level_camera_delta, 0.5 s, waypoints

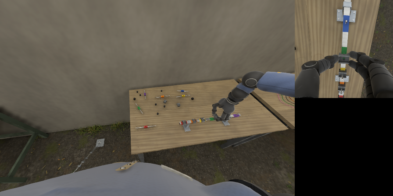R 540 688 396, 0 100 1, 14 1 -99, 28, tips 0 -25 176, 15 25 178, -15 25 178. Base. Camera 832, 0 77 64, 100 1 0

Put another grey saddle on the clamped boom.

R501504501500503500485t500507498i500494499m500494499
